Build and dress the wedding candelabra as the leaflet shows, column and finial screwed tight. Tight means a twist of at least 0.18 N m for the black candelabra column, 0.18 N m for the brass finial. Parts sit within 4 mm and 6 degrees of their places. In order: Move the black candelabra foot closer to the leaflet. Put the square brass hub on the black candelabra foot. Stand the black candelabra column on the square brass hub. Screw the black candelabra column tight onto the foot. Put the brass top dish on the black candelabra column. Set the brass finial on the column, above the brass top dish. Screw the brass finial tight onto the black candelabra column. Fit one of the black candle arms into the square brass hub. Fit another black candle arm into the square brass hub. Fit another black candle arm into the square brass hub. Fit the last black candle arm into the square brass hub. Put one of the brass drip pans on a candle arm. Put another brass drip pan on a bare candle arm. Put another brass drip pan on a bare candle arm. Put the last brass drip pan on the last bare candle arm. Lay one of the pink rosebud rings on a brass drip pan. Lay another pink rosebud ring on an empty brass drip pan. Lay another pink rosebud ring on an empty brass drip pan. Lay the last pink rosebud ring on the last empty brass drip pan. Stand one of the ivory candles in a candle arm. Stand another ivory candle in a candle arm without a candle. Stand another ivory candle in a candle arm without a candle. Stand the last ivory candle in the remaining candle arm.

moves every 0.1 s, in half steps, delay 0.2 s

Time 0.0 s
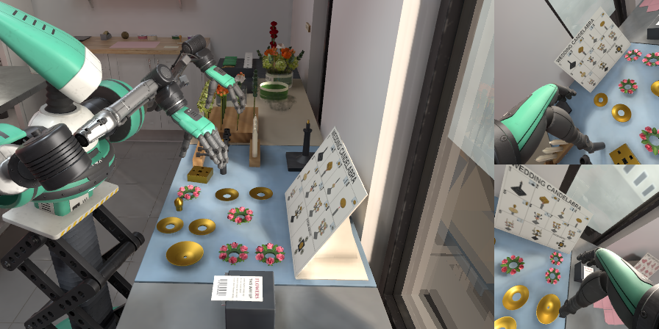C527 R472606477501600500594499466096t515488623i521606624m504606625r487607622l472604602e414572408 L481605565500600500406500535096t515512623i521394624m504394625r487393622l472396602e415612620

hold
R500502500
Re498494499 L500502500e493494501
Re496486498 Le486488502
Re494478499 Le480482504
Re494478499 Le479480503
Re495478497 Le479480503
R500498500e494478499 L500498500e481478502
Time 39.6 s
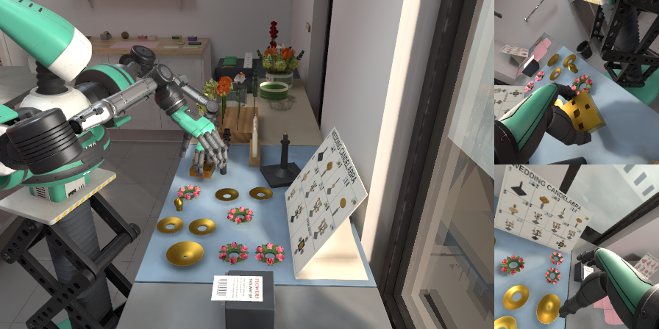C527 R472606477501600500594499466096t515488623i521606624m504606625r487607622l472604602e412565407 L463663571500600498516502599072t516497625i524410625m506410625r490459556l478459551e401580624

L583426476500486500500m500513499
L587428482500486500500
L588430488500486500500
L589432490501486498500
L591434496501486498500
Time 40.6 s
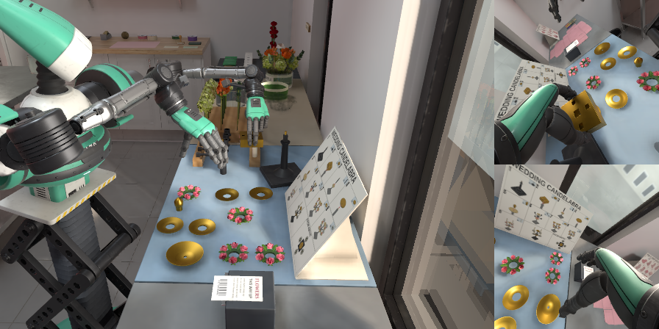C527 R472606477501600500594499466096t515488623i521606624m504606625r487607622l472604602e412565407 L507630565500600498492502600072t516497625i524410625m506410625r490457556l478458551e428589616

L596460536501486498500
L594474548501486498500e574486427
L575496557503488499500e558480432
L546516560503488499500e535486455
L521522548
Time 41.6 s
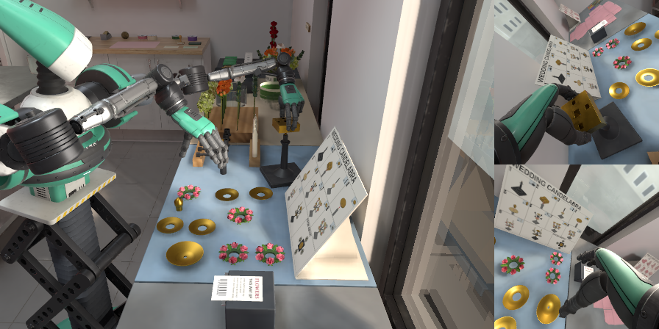C527 R472606477501600500594499466096t515488623i521606624m504606625r487607622l472604602e412565407 L536625582501600499475502597072t516497625i524410625m506410625r490457556l478458551e453589594

hold
hold
hold
L501512503
L502528505
L500532504
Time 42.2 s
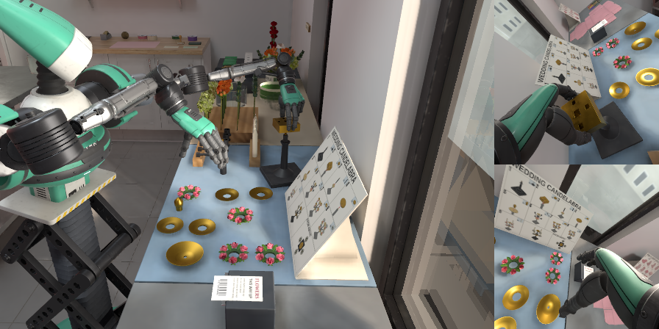C527 R472606477501600500594499466096t515488623i521606624m504606625r487607622l472604602e412565407 L537625582501600499475501597072t516497625i524410625m506410625r490457556l478458551e453589593

L499524502
L500518500
L498512499
L498508499t500472498m499514498
hold
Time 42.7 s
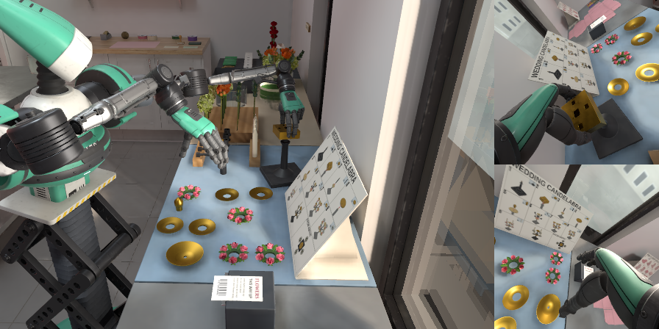C527 R472606477501600500594499466096t515488623i521606624m504606625r487607622l472604602e412565407 L537632583501600499475501597072t516497625i524410625m506409625r490457556l478458551e453592593

hold
hold
hold
L500508500
L500518500
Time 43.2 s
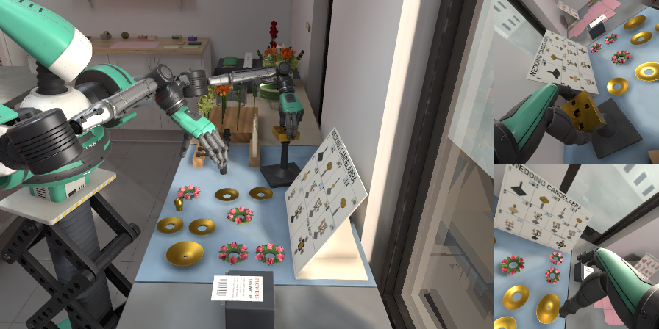C527 R472606477501600500594499466096t515488623i521606624m504606625r487607622l472604602e412565407 L537633583501600499475501597072t516497625i524410625m506410625r490457556l478458551e453592593

L499524502
L501520503t499472498
L500512500
hold
hold
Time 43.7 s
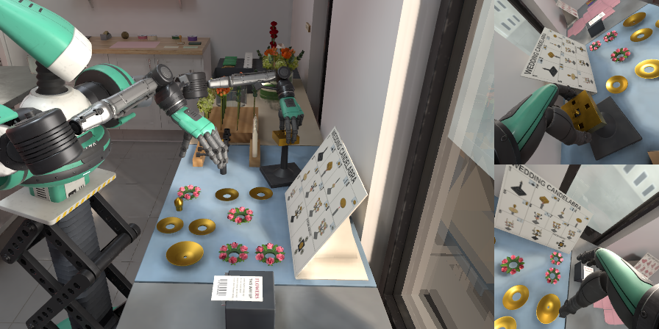C527 R472606477501600500594499466096t515488623i521606624m504606625r487607622l472604602e412565407 L537638583501600499475501597072t516497625i524410625m506410625r490457556l478458551e453594594

L501502503t499479499i500510500m500510499
Lt499493500i500504500m500503500
Lt500501500i500499500m500499500
L500502500t500502500
Lt500502500i500498500m500499500
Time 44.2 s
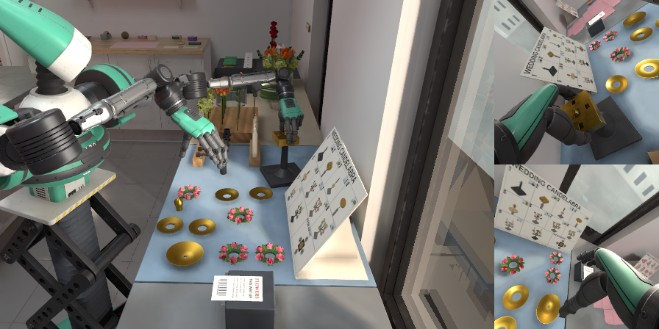C527 R472606477501600500594499466096t515488623i521606624m504606625r487607622l472604602e412565407 L537638583501600499475501597074t516498625i524408625m506409625r490457556l478458551e453594593

Lt500502500i500498500m500498500
Lt500505500i500494500m500493500r500501501l500501501
Lt499506500i500494500m500492500r500501502
Li500495500m500494500r500502506l501502505
Lm500498500r500501504l501501504
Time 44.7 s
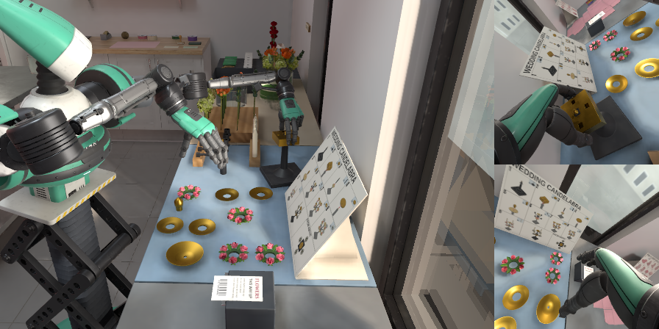C527 R472606477501600500594499466096t515488623i521606624m504606625r487607622l472604602e412565407 L537639583501600499475501597084t516503625i524404625m506404625r490458556l478459551e453594594

Lr500503505l501502504
Lr500502503l500501505
Lr500501503
Lr500500502
hold
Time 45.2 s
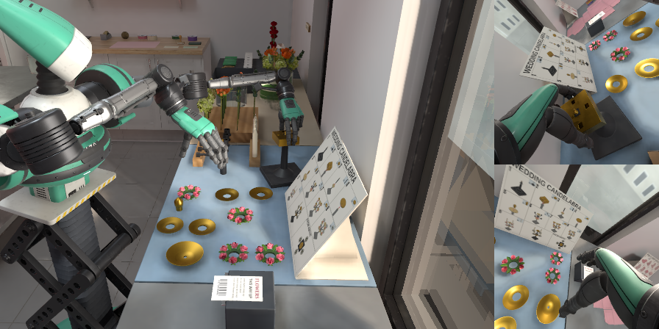C527 R472606477501600500594499466096t515488623i521606624m504606625r487607622l472604602e412565407 L537639583501600499475501597091t515506624i524400625m506400625r490461563l479461558e453594594

L500498500r500500502
L500490500r500499501
L500478500r500499501
L500466500
L497464501
L498474499
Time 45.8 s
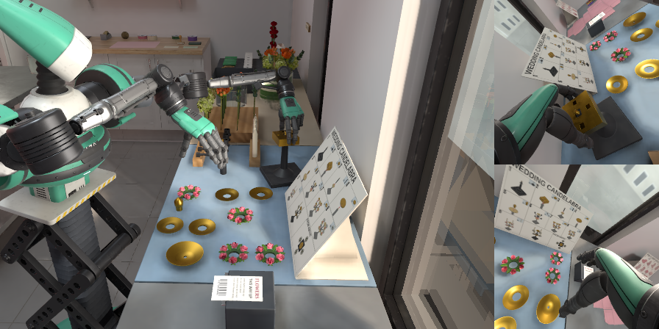C527 R472606477501600500594499466096t515488623i521606624m504606625r487607622l472604602e412565407 L537637583501600499475501597091t515506624i524400625m506400625r490460565l478461560e453594593

hold
hold
hold
hold
L487472503t500497500i500503500m500503500
L469446505t500492500i500509500m500508500
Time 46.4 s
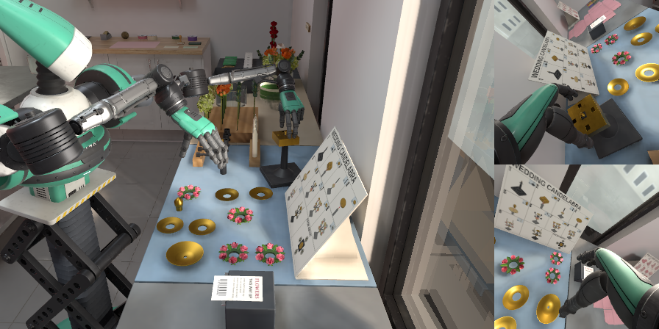C527 R472606477501600500594499466096t515488623i521606624m504606625r487607622l472604602e412565407 L537632583501600499475501597091t515506624i524400625m506400625r490460566l478461560e453592593

L439444510t500489500i500512500m500512500
L412462512t500489500i500512500m500512500e414490589
L393484514500496500500t500489500i500512500m500512500
L387502512499490502500t499489500i500512500m500512500
L395512509499478502500t500490500i500511500m500512500
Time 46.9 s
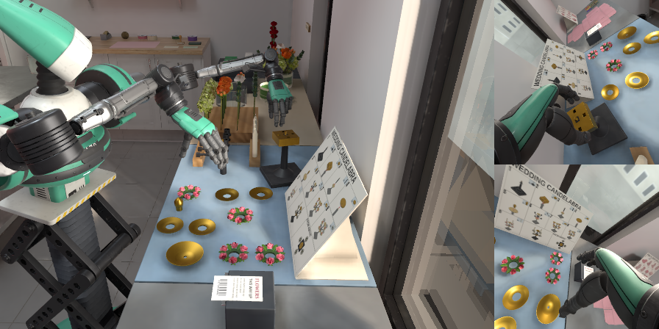C527 R472606477501600500594499466096t515488623i521606624m504606625r487607622l472604602e412565407 L523622585502600499475501597066t515494625i524414625m506413625r490460566l478461560e442590606

L410518507497468501500t500490500i500505500m500505500
L421520506497462501500t500498500i500504500m500504500
L430522506497460501500t500497500m500502500
L437522507497460501500
L438524508497460501500t500490498i499505499m500505499r500500499l501499498
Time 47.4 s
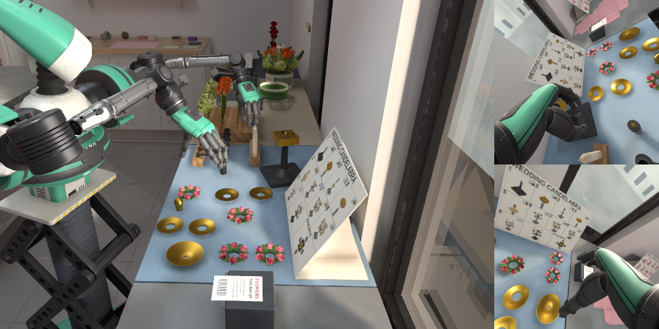C527 R472606477501600500594499466096t515488623i521606624m504606625r487607622l472604602e412565407 L497626587502600499449502586041t515482625i524426625m506426625r490460566l478461560e405582623

L437530507497460501500t500498500i499500500m500501500r500500501l501500500
L437534507498462499500i500499500
L441540507498466499500r500500501l500500501e421480488
L451544505500472500500m500499500
L471532504500484500500
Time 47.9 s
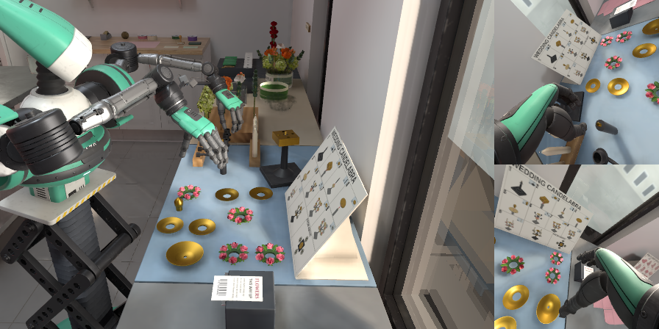C527 R472606477501600500594499466096t515488623i521606624m504606625r487607622l472604602e412565407 L481634589503600498423504563036t515479625i524427625m506428625r490460566l479461559e382575622

L490514502500494500500
L500502500
hold
hold
hold
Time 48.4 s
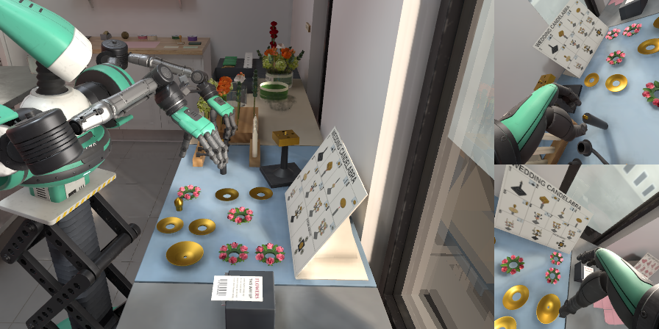C527 R472606477501600500594499466096t515488623i521606624m504606625r487607622l472604602e412565407 L478639589503600498418504557037t515479625i524427625m506427625r490460566l479461560e378573621

L499516502
L499534502
L499548502
L500552500
L500544500
L500532500
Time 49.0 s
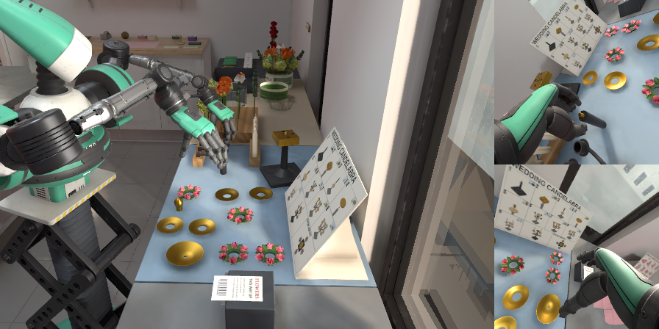C527 R472606477501600500594499466096t515488623i521606624m504606625r487607622l472604602e412565407 L477646589503600498418504557037t515479625i524427625m506427625r490460566l479461560e380574622

L500518500
hold
hold
hold
Lt500493500i500505500m500505500
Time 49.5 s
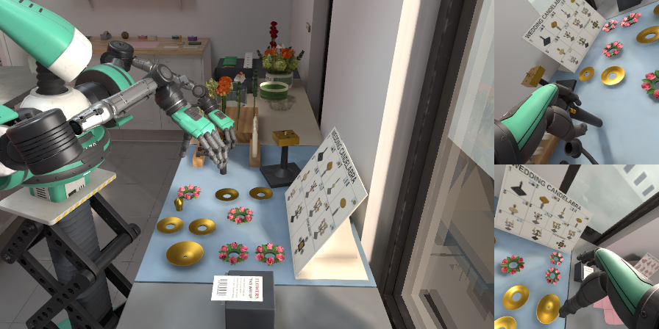C527 R472606477501600500594499466096t515488623i521606624m504606625r487607622l472604602e412565407 L477652589503600498418504557037t515479625i524427625m506427625r490460566l479461560e381575622

Lt500489500i500511500m500511500
Lt500496499i500502500m500501500
Lt501485496i499507498m500506498r500500498l500500498
Lt500500499i500501500m500503500r499500500l500501500
Lt500493498i499505499m500505499r500500499l500500499
Lt502482494i499511497m500509497r500499498l500500498
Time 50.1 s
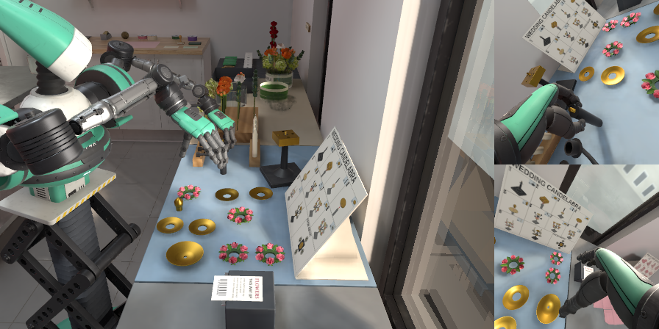C527 R472606477501600500594499466096t515488623i521606624m504606625r487607622l472604602e412565407 L477652589503600498418504557020t515469623i524433625m506434625r490460565l479461559e381575622

Lt503476492i498512497m500509496r500500497l501500497
Lr500500497l501499497
Li498512496m499509496r500500497
Lr500500497l501499498
Lr500500497l500500498
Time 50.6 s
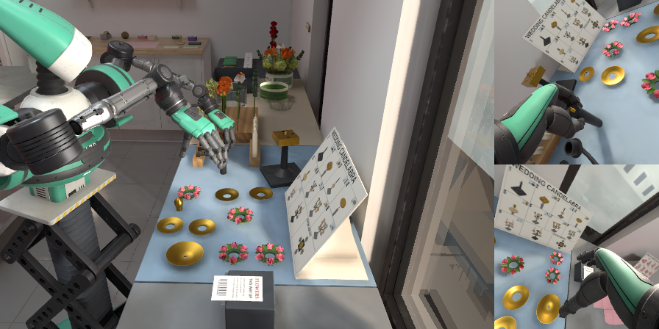C527 R472606477501600500594499466096t515488623i521606624m504606625r487607622l472604602e412565407 L477652589503600498418504557018t515468623i523435625m506436625r490460562l479461556e381575622

hold
L500492500r500499497l500500498
L498478499
L505458498500492500500
L520440496500476500500r499499498l500499499
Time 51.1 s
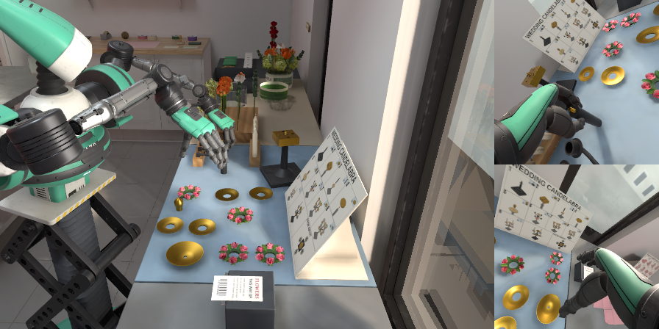C527 R472606477501600500594499466096t515488623i521606624m504606625r487607622l472604602e412565407 L477651590503600498418504557018t515468624i524435625m505436624r490459558l479460553e381575622

L537426493500462500500t503477491i498513496m500510496
L553418492500452500500t503473489i498515495m500511495l500499499
L564414491500448500500t504470488i498517495m500513495r500498499l500499499
L570416490498448499500t504469486i498518494m500514494e551474496
L574418490499448497500e562492501
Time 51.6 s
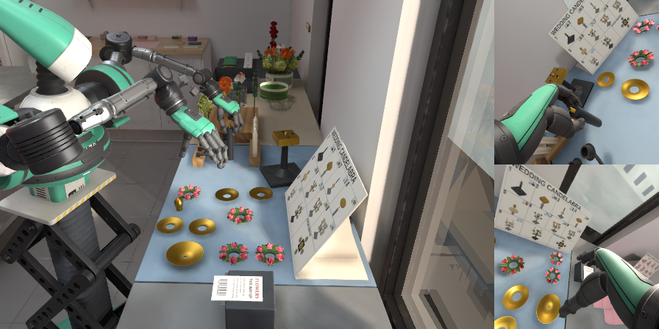C527 R472606477501600500594499466096t515488623i521606624m504606625r487607622l472604602e412565407 L488632588503600500404503528017t515468623i524435625m505436624r490458556l478459551e385564620

L576420490499446497500t504472487i497517494m500513494
L579420490500446500500t503474489i497516495m500512495
L580422488500446500500t503475490i497515495
L570434490501454498500t503476491m500511495
L553454492499466497500t503477491i498514495
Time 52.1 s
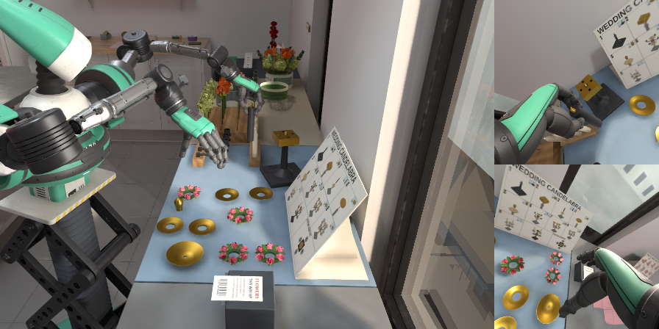C527 R472606477501600500594499466096t515488623i521606624m504606625r487607622l472604602e412565407 L506613586503600501401503486017t515468623i524435625m505436625r490457556l478458551e400565620

L537468498499476497500t503478492m500510496
Re499500502 L530474503500478500500e584614479
L531474500500480500500e593624461
L547468490500476500500i497513496e609602431
L571462486502462501500e624562401
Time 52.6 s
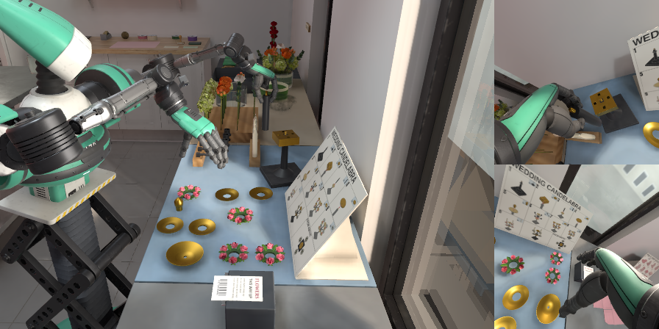C527 R472606477501600500594499466096t515488623i521606624m504606625r487607622l472604602e412565407 L518603585504600501409504459017t515468624i524435625m506437624r490457556l478458551e424585618

L579468479502456501500
L568494480503460499500t503476491
L543514490503470499500
L519512498504484497500
hold
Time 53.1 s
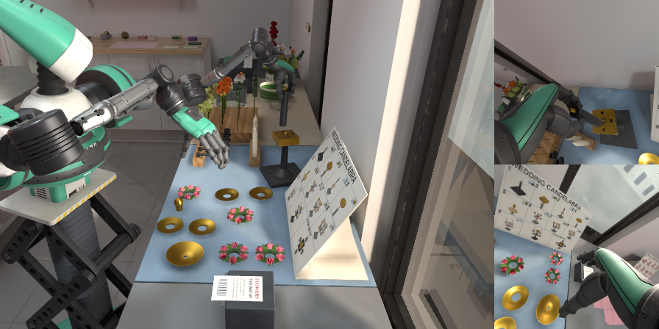C527 R472606476501600500594499466096t515488623i521606624m504606625r487607622l472604602e412565407 L534599582502600502427503432018t515468624i523435625m506437624r490457556l478458551e450599597

hold
hold
hold
hold
L499508497
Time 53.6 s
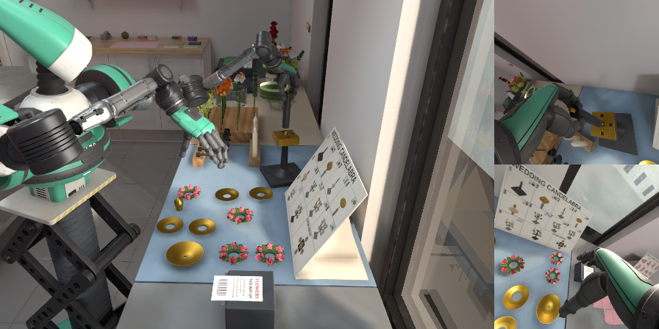C527 R472606477501600500594499466096t515488623i521606624m504606625r487607622l472604602e412565407 L536600582503600504430505429018t515468624i523435625m506437624r490457556l478458551e452599594

L500516496498500499500
L501518498
L500514500
L500512500
L498510499
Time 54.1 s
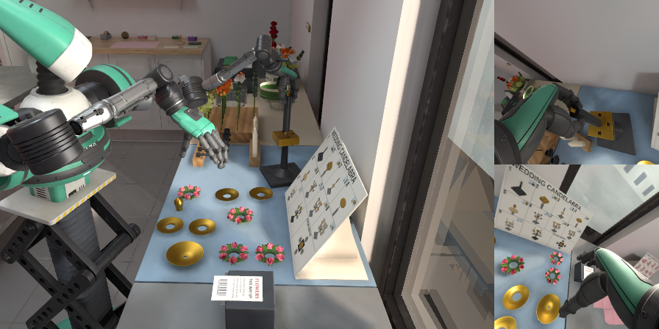C527 R472606477501600500594499466096t515488623i521606624m504606625r487607622l472604602e412565407 L536604582504600503429504429018t515468624i523435625m506437624r490457556l478458551e451601595

hold
hold
hold
L500498500500520500500t503480493i498513496m500508497
L500500500500544500500t502482494i499512496m500507497
L496502503500574500500t502484495i499511497
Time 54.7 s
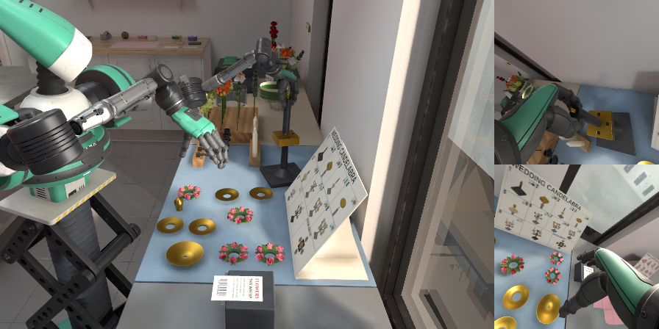C527 R472606477501600500594499466096t515488623i521606624m504606625r487607622l472604602e412565407 L536605582503600503429504430018t515468624i523435625m506437624r490457556l478458551e450602596

L496502505498598499500t502485495i499510497m501506498
L499500502499610497500i498508498m501505498e451486550
L500500500499612497500
L500498500498612499500t502484495i498510497m500506498
L500498500498612499500t502483495
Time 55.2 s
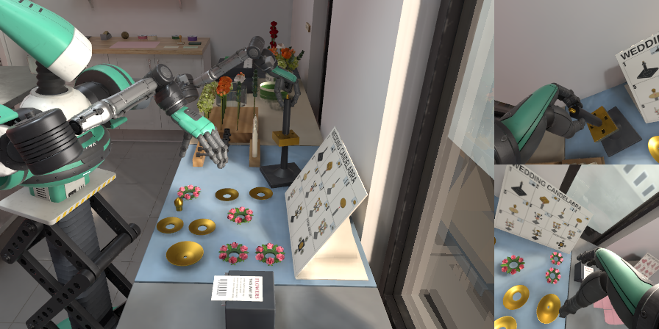C527 R472606477501600500594499466096t515488623i521606624m504606625r487607622l472604602e412565407 L536606582504600501401504489018t515469624i524435625m506436625r490457556l478458551e441600606

L502500501499612497500t502483494i498511496m500508497
L502500501499610497500
L501498498501590498500i498511497m500507497
L500498496501564498500
L499498497501534498500t502480493i498511497m500508497
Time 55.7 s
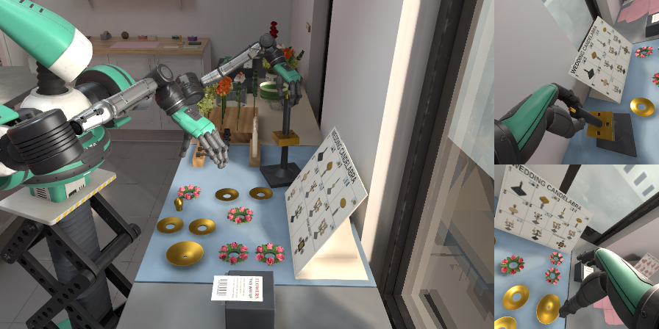C527 R472606477501600500594499466096t515488623i521606624m504606625r487607622l472604602e412565407 L536606583502600496443505582018t515469624i524435625m506436625r490457556l478458551e453595594

Lm500507497
hold
Lt502481494
Lt502486496i499507498m500505498
Lt501495499i500503499m500502499
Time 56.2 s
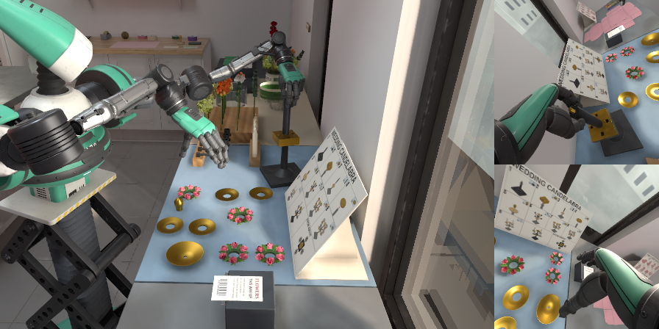C527 R472606477501600500594499466096t515488623i521606624m504606625r487607622l472604602e412565407 L536606583502600495462505592018t515470624i523436625m506437625r490457556l478458551e456590590

L498498499502492501500t500501500i500499500m500499500
L498500499502476501500t500501500i500498500m500498500
L497500501502454501500t500501500i500498500m500498500
L496500503502424501500t501501500i500497500m500497500
L496498503500400500500t501505500i500494500m500494500r500501501l500501501
L496498500500390500500t501506500m500494500r500501502e432514567
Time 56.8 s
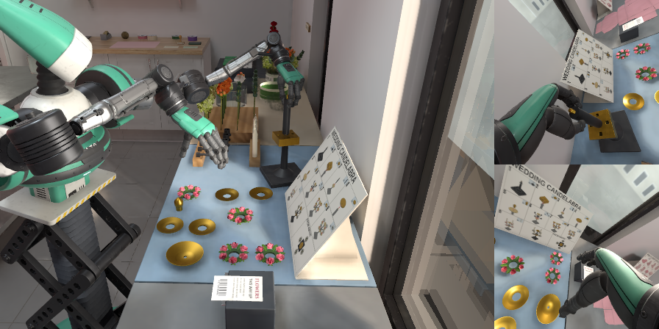C527 R472606477501600500594499466096t515488623i521606624m504606625r487607622l472604602e412565407 L536606582502600497442504581023t514472624i523434625m506435625r490457556l478458551e453595594

L497498496500388500500t500505500r500502506l501502505
L500500496500388500500r500501504l501501504
L503500495497386501500r500501507l501502504
L504500497497386501500r500501505l501502503
L502500496499386502500l501501503
